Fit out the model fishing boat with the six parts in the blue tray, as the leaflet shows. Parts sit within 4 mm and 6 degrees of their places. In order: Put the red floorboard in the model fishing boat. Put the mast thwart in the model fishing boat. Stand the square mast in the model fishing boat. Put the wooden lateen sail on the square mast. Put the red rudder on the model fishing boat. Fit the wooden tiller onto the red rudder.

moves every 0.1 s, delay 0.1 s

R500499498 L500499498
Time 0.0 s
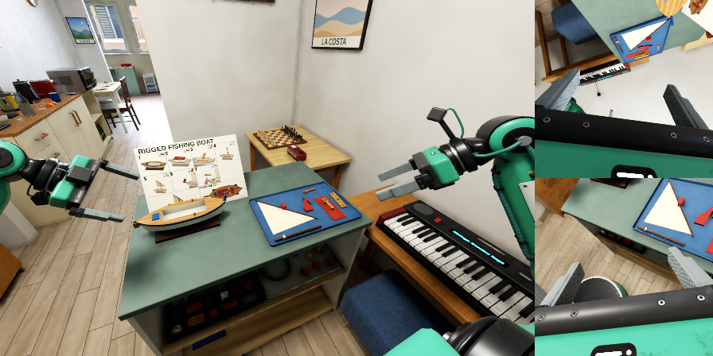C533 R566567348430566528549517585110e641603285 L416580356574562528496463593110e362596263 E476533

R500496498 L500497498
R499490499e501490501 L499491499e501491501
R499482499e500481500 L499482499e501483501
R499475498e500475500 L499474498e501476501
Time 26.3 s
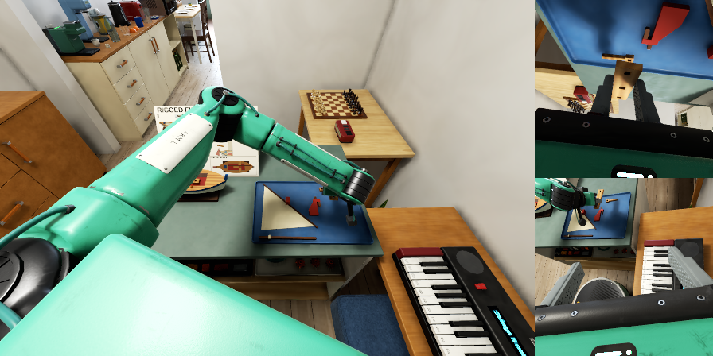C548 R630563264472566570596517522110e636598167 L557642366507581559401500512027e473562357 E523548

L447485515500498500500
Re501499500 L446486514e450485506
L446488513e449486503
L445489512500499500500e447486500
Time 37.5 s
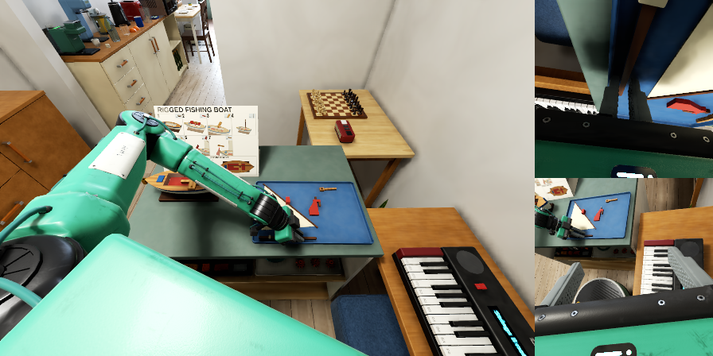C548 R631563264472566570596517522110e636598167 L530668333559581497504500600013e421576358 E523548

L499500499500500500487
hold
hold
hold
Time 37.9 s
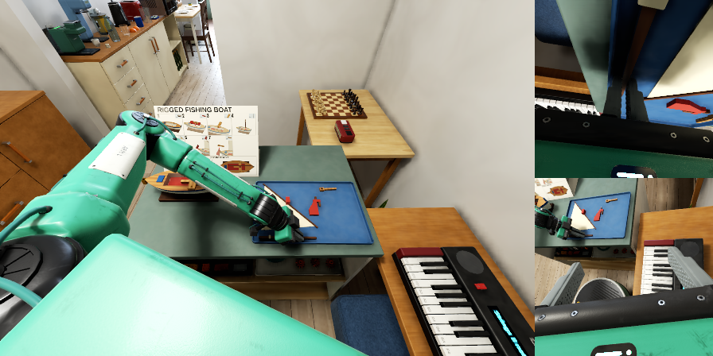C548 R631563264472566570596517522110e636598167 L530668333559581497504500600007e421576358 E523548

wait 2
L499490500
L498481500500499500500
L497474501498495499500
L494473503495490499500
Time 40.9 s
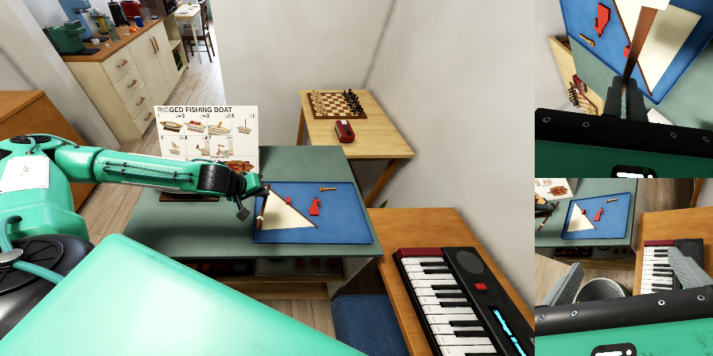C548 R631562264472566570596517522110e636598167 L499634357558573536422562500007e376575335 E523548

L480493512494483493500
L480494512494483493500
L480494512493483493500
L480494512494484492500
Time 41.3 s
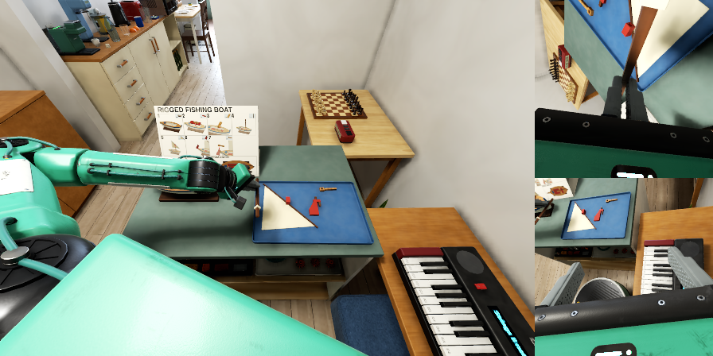C548 R631562264472566570596517522110e636598167 L491632363555572543431568475007e371573329 E523548

L479494512494483492500
L479494511494483492500
L479494510494483492500
L479495510495484492500
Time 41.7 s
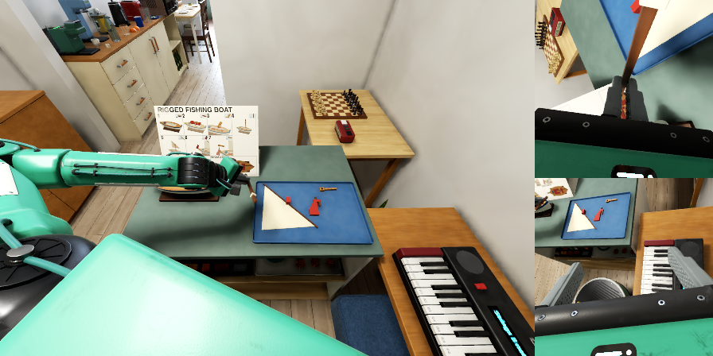C548 R631562264472566570596517522110e636598167 L483630368551570549448571453007e366570324 E523548

L479496509495484492500
L479495509495483491500
L479495508495483491500
L479496508495484491500
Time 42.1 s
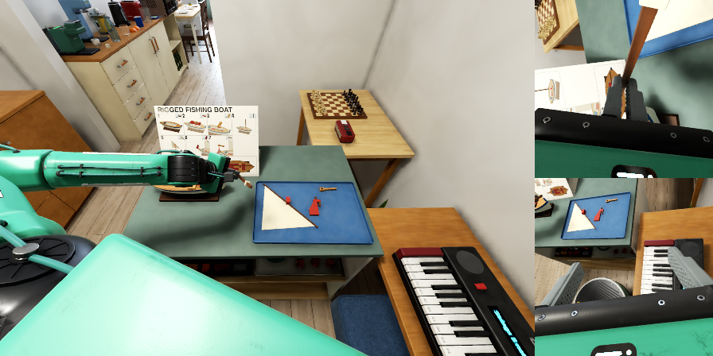C548 R631562264472566570596517522110e636598167 L474628373547568556470572437007e361567319 E523548

L479496508495484491500
L479496507496483491500
L480497506496483491500
L480497506496483490500
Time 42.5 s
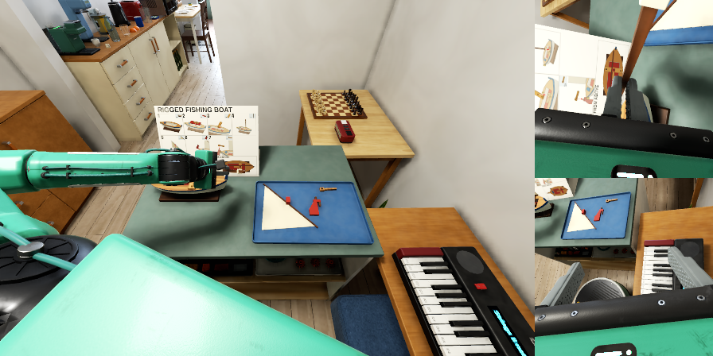C548 R631562264472566570596517522110e637598167 L466626377542567562495569428007e358564315 E523548

L481498506496484490500
L481498506497484490500
L481498506497484490500
L481498505497484490500
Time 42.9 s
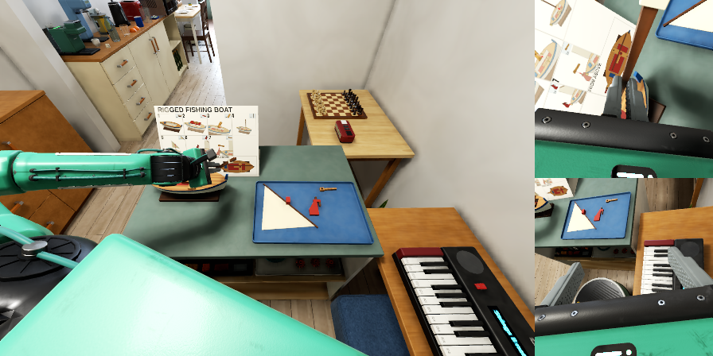C548 R631562264472566570596517522110e637598167 L458626380535565567523563426007e356561311 E523548

L482499504497484490500
L483499504497484489500
L483500504498483489500
L483500504498484489500
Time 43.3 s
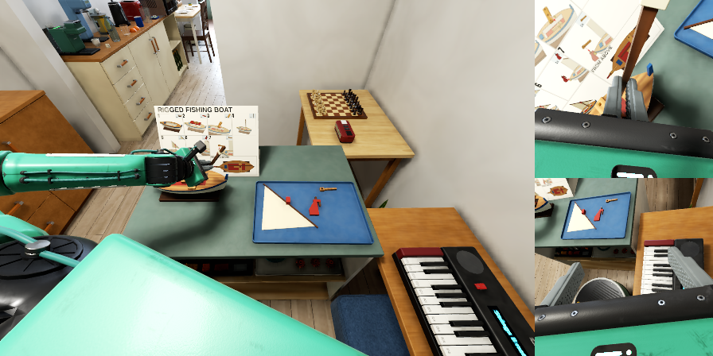C548 R631562264472566570596517522110e637598167 L450625382529564571549554432007e354559308 E523548

L484501504498484489500
L485501504498484489500
L486501503499484489500
L486501502499484489500
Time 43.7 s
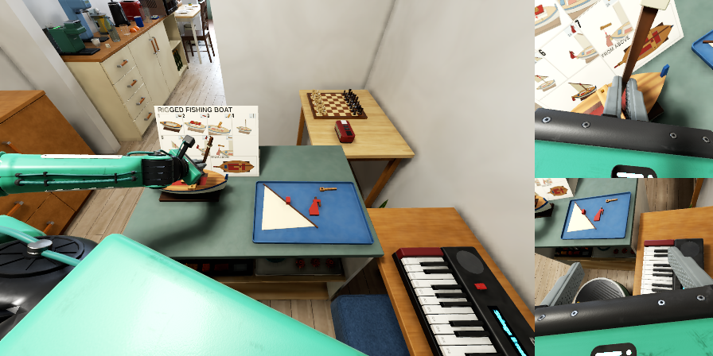C548 R631562264472566570596517522110e637598167 L444626384521562575572543445007e354558307 E523548

L486501502500484489500
L487502503500484489500
L487503503500484489500
L488503502500484489500
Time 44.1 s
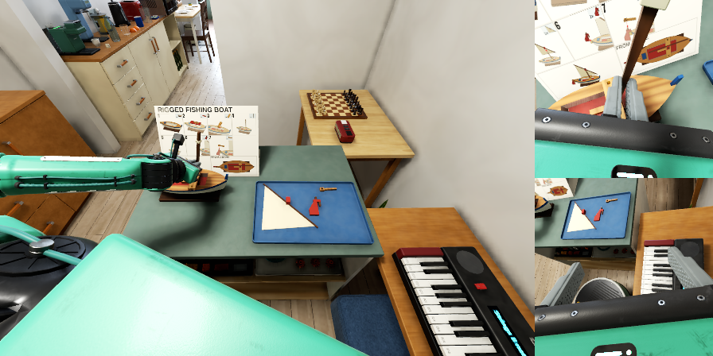C548 R631562264472566570596517522110e637598167 L438627386513560579588529463007e353558307 E523548

L488503501501485489500
L489504501501486489500
L490505501501487490500
L492506500501489492500
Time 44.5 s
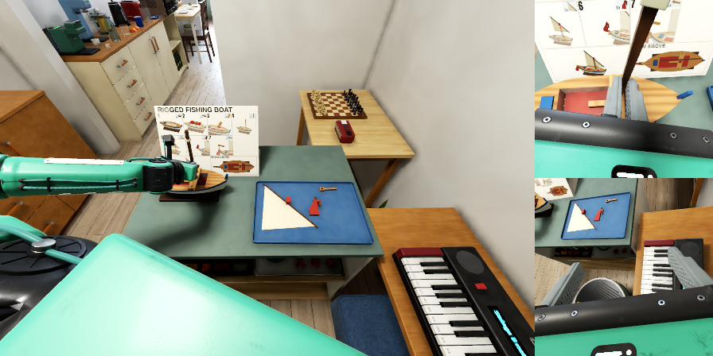C548 R631562264472566570596517522110e637598167 L433629387505558581598514484007e354558307 E523548

L495506499501492494500
L497505499501495496500
L498503499
L499501499
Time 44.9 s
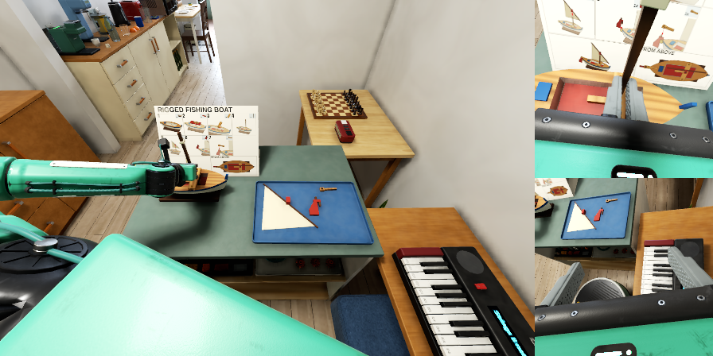C548 R631562264472566570596517522110e637598167 L431631387500557582600505496007e354560308 E523548

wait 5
L500499499
hold
hold
L500500498
L500502497
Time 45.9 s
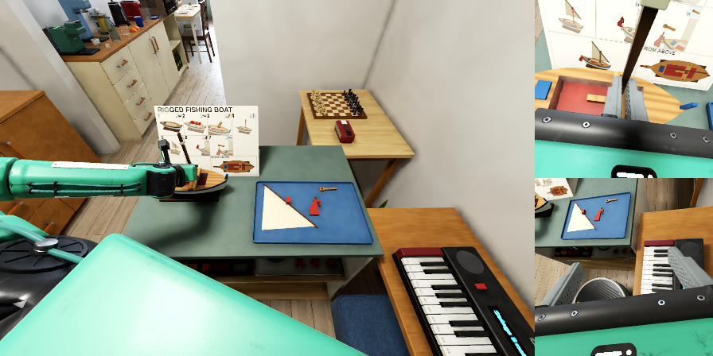C548 R631562264472566570596517522110e637598167 L431632387500557582600504497007e354560309 E523548

L500504497499499500500
L500504498
L500504499500500500500
L500505500
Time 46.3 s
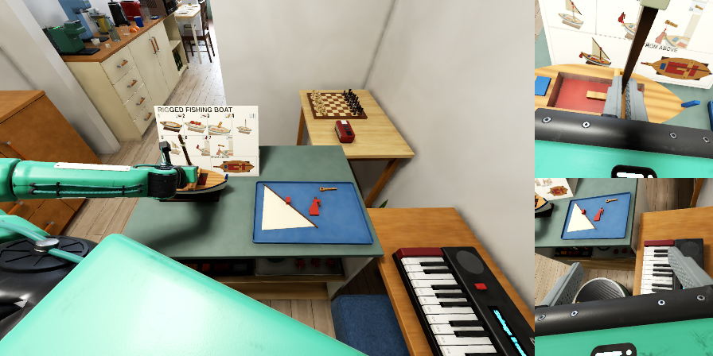C548 R631562264472566570596517522110e637598167 L431633387499558582600504498007e355561309 E523548

L499505500
L499504499
L499504499
L500505500
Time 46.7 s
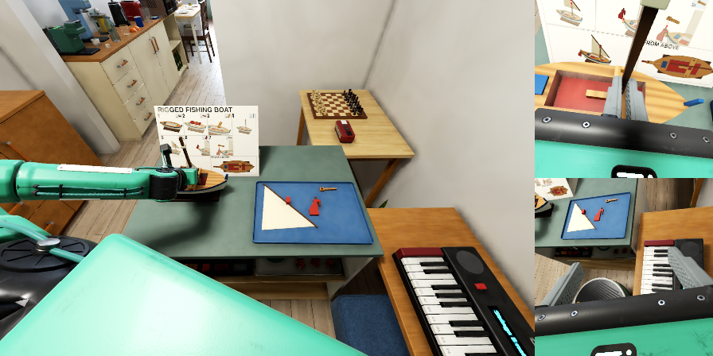C548 R631562264472566570596517522110e637598167 L431636387500558582600504497007e355562310 E523548

L499505500
L499505499
L499504499501500501500
L500504499
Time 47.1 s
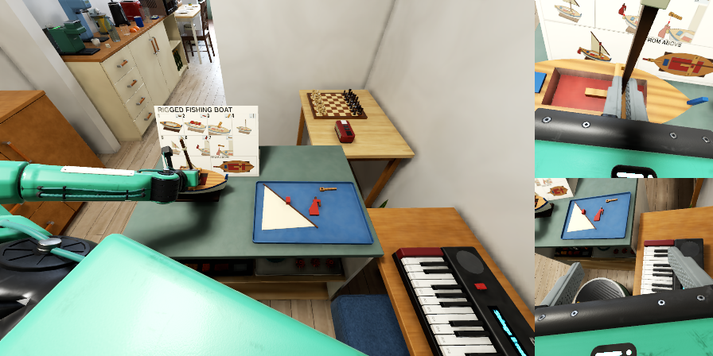C548 R631562264472566570596517522110e637598167 L431638387500557582600505497007e356563311 E523548

L500504499
L499505499
L499499499
hold
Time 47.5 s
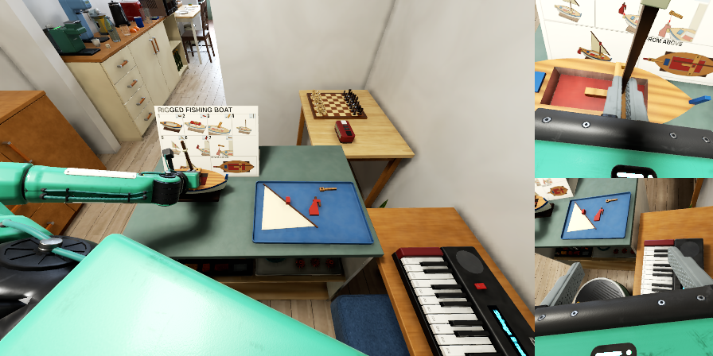C548 R631563265472566570596517522110e636598167 L431639387499556583600505497007e356564311 E523548

hold
hold
hold
hold
L500499499502500503500
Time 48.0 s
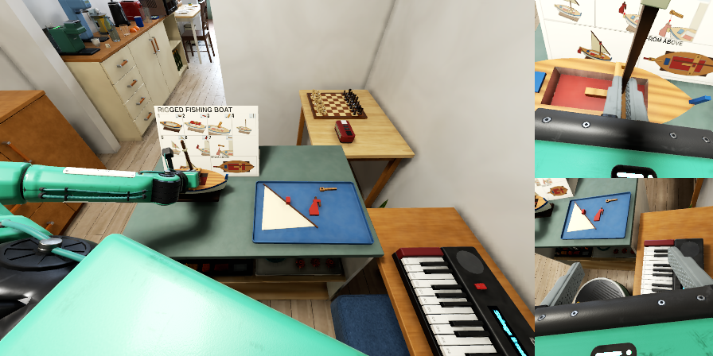C548 R631562264472566570596517522110e637598167 L431639387499557582600505497007e356563311 E523548

L500499499503500506500
L500499499501500504500
L499499500499500499500
hold
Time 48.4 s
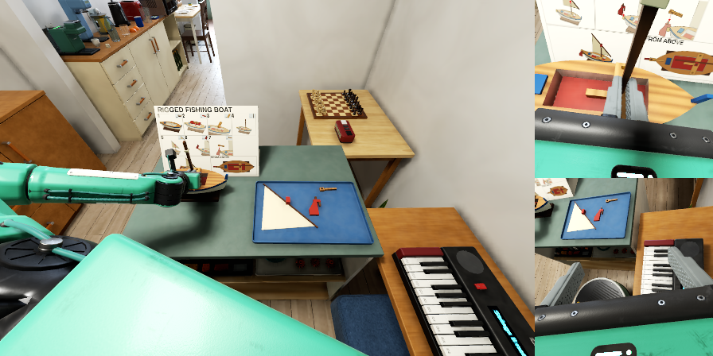C548 R631563264472566570596517522110e636598167 L431639387497556583599510497007e356565312 E523548

hold
hold
hold
L499493499
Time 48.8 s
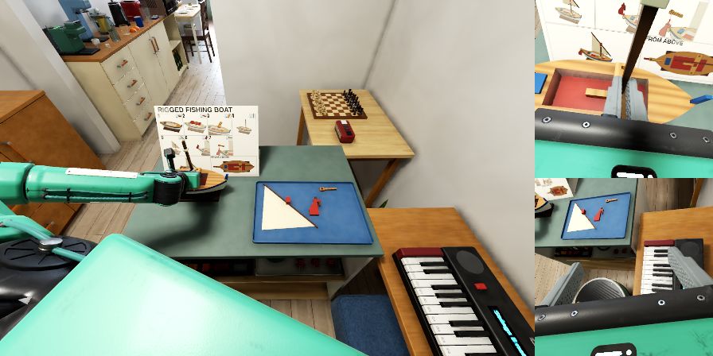C548 R631562264472566570596517522110e637598167 L431639387498556583600508497007e356564311 E523548

L500486499
L500483499
L500483499
L498488501500500498500
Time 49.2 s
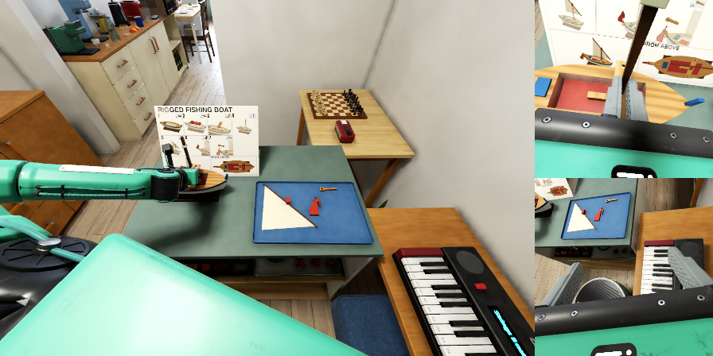C548 R631562264472566570596517522110e637598167 L431633387498556583600508497007e355562310 E523548

L497494501499500497500
L498497501499500497500
hold
hold
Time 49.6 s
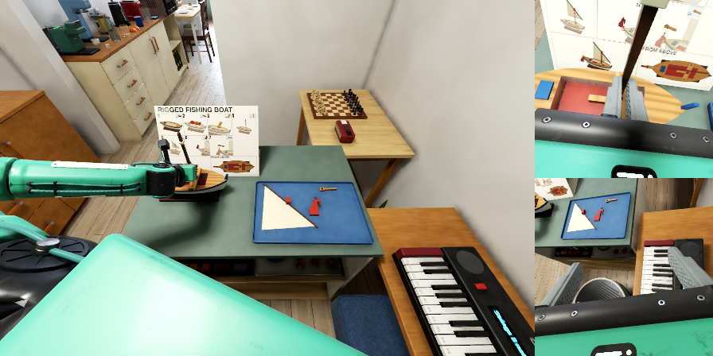C548 R631562264472566570596517522110e637598167 L431631387500557582600505497007e354560309 E523548

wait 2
L500501498
L501502497
L501503497
L501504498
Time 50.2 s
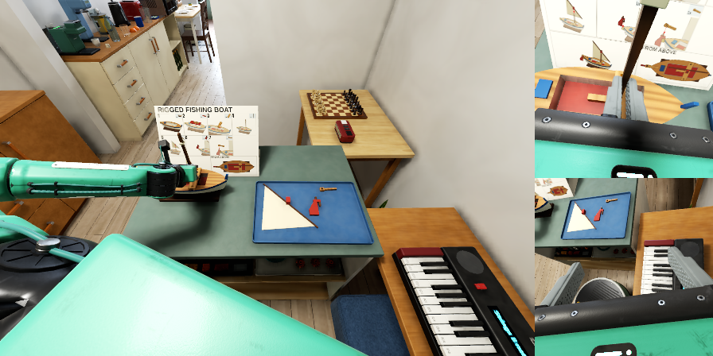C548 R631562264472566570596517522110e637598167 L431632387499557582600505497007e354560309 E523548

L500505499
L499505499
L499505499
L500505500
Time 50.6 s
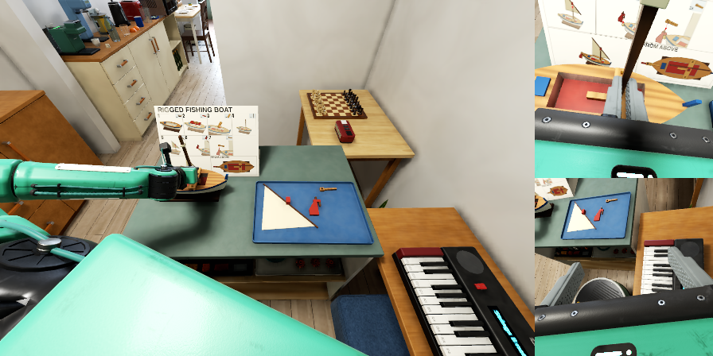C548 R631562264472566570596517522110e637598167 L431634387500557582600505497007e355561309 E523548

L500505500
L499505499
L499505499
L499504499
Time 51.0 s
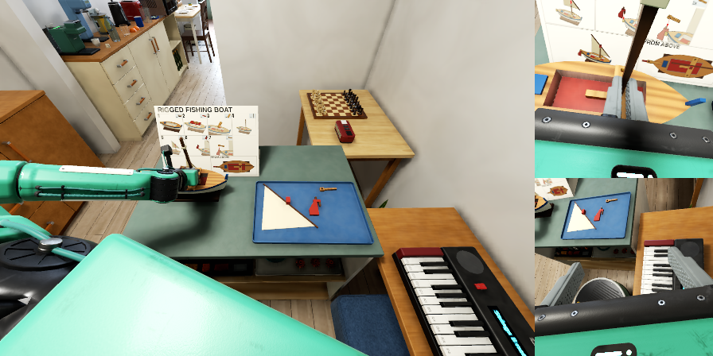C548 R631562264472566570596517522110e637598167 L431637387500557582600505497007e355562310 E523548

L499504499
L499504499
L500505500
L500505500501499501500
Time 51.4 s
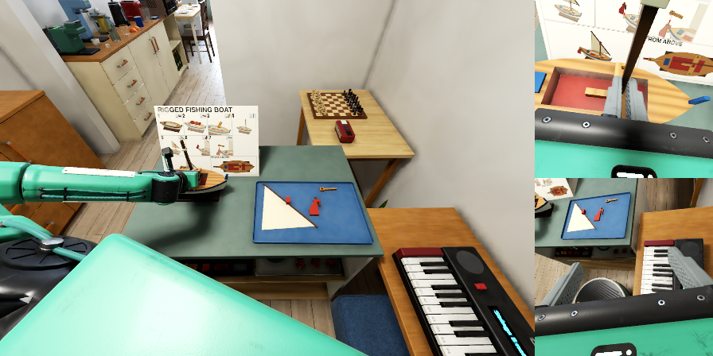C548 R631562264472566570596517522110e637598167 L431639387500557582600505497007e356563311 E523548

L499499499500500500500
hold
hold
hold
